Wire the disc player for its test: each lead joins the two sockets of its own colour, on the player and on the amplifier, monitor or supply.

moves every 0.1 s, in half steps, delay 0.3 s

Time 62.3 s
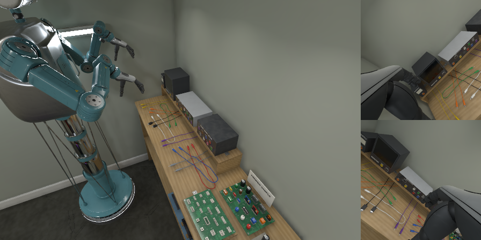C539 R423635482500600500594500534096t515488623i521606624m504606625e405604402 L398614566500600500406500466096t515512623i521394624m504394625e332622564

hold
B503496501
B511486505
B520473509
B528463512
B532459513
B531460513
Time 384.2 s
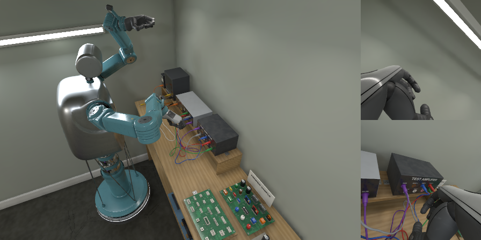C539 R485681462509598518589500455011t517528606i518566608m507543574e460623392 L456551491560517422420513442018t517476607i517430608m507457574e406605556

hold
hold
hold
hold
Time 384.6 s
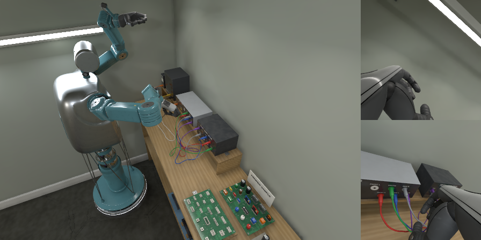C539 R478681486508598519593500464011t517528606i518566608m507543574e460623414 L446551511567517428426513435018t517476607i517430608m507457574e390605572

hold
hold
hold
hold
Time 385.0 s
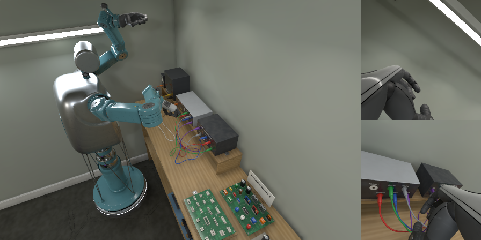C539 R478682484508598520593500464011t517528606i518566608m507543574e460623413 L447551510567517428426513435018t517476607i517430608m507457574e390605571

hold
R497500501
R494500504500498500500
R490498511500488500500
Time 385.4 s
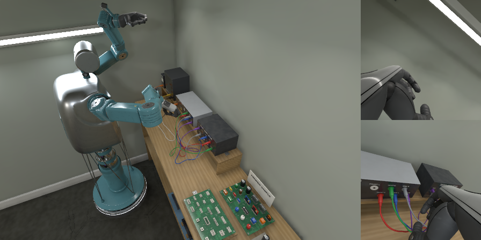C539 R478681485508598520593500464011t517528606i518566608m507543574e460623413 L447551510567517428426513435018t517476607i517430608m507457574e390605571

R484498522498476499500
R473502537497464501500
R460506557497454501500
R449512578497446501500e517488545
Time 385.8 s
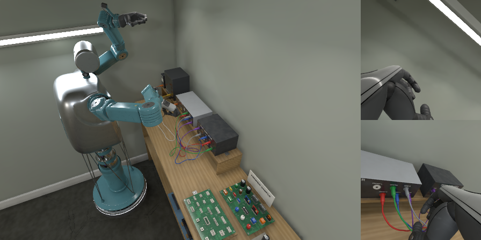C539 R477681486507598520594500467011t517528606i518566608m507543574e460623414 L447551510567517428426513435018t517476607i517430608m507457574e390605571

R438518600498440499500e523484573
R426526623496434499500e527490604 Le501500498
R416532641496430499500e524498628 Le500498500
R406538659498426499500e515510646
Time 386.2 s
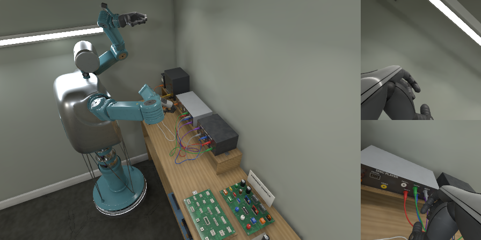C539 R469683497500598519600500498011t517528606i518566608m507543574e462622419 L447551510567517428426513434018t517476607i517430608m507457574e390605571

R399548669498424499500e502520656
R397556673498422499500e484528659
R399558673499420497500e464534656
R402564664499422497500e454546641
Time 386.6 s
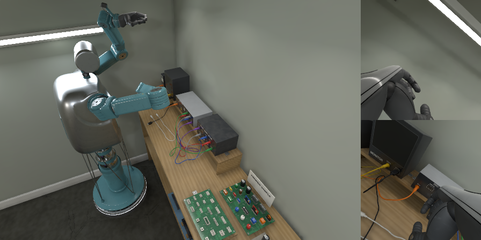C539 R452689525493599514589500546011t517528606i518566608m507543574e467621445 L447551510567517428426513434018t517476607i517430608m507457574e390605571

R408564653501424498500e441546630
R421566632501428498500e434544613
R432560612501432496500e435560590
R444556589503438497500e446588562
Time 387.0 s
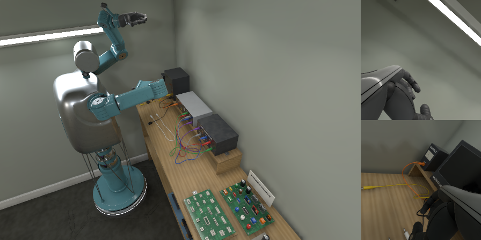C539 R431701560489599505550501586011t517528606i518566608m507543574e461627478 L447551510567517428426513435018t517476607i517430608m507457574e390605571

R454554571505442497500e450604543
R467550550504448499500e451600528
R473544531503454499500e451588520
R480536517501466498500e458566512
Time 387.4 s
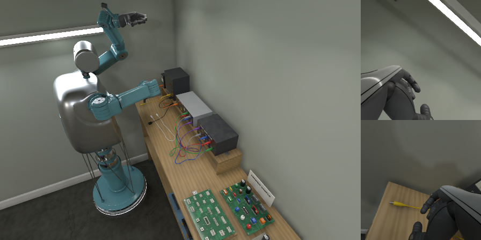C539 R416714584490599499503501600011t517528606i518566608m507543574e448640498 L447551510567517428426513434018t517476607i517430608m507457574e390605571

R487530506501478498500e473542506
R496518501e487520502
R498508499
hold
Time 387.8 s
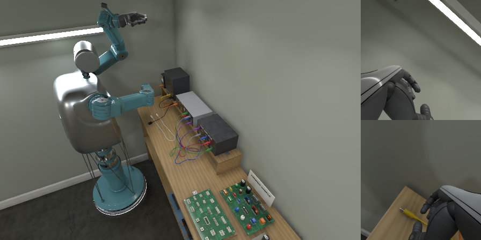C539 R409723592491600497471500596011t517528606i518566608m507543574e438658503 L447551510567517428426513435018t517476607i517430608m507457574e390605571

hold
hold
hold
R491512516501490498500
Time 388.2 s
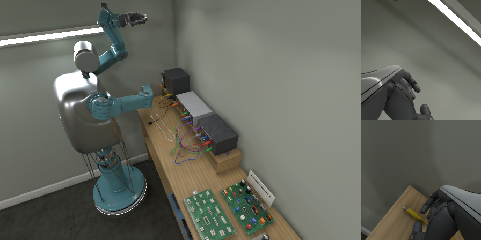C539 R408725592492600497467500594011t517528606i518566608m507543574e436661503 L447551510567517428426513435018t517476607i517430608m507457574e390605571

R482528530501480498500e430528534
R481536525500484500500
R491534510
R499522502
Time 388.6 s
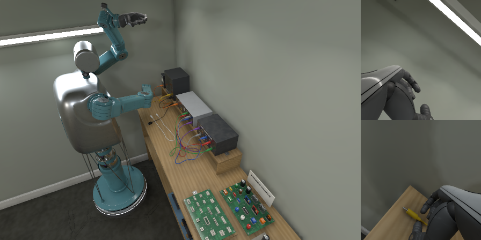C539 R407727594492600497462500593011t517528606i518566608m507543574e434661504 L447551510567517428426513435018t517476607i517430608m507457574e390605571

R500516500t500502500i500497500
Rt500504500i500495500
hold
Rt500504500i500495500
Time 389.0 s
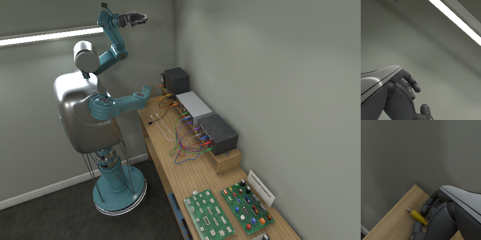C539 R406733596492600496458500591011t517528607i518566608m507543574e423666508 L447551510567517428426513435018t517476607i517430608m507457574e390605571

Ri500495500
R500504500
Rt500502500i500495500
Rt501501499i501497499
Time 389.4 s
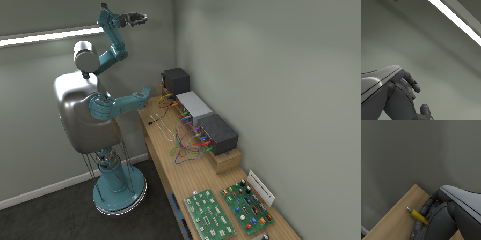C539 R406733596492600496458500591004t517532606i518560608m507543574e422666509 L447551510567517428426513435018t517476607i517430608m507457574e390605571

Rt502509495i502491495m500500498
Rt502517490i503485490m500500497
Rt502518489i503484489
Rt502519489i503483489m500500497
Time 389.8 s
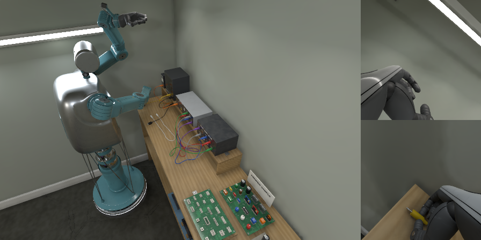C539 R406733596492600497458500591002t518533606i519557607m507543574e422666509 L447551510567517428426513435018t517476607i517430608m507457574e390605571

Rt502518490i503482489m500500497
Rm500500497
Rm500500497
hold
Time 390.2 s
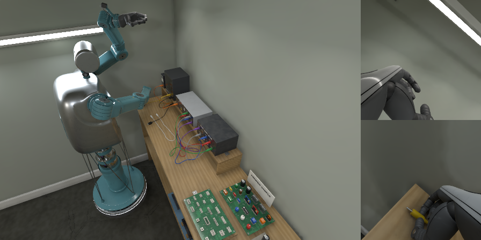C539 R406734596492600497458500591000t518536604i519556606m507544570e422666509 L447551510567517428426513435018t517476607i517430608m507457574e390605571

Rt503518490m500500497
R503496499
R503490499
R502480501i504482487m500501498
R502472501
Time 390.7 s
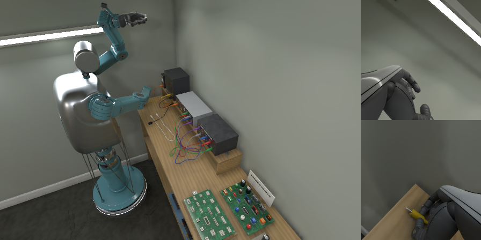C539 R406733596492600497458500591000t517536605i519556607m507544566e422666509 L447551510567517428426513435018t517476607i517430608m507457574e390605571

R504464499
R507458498500502500500
R512450495497512501500
R513444492496526501500
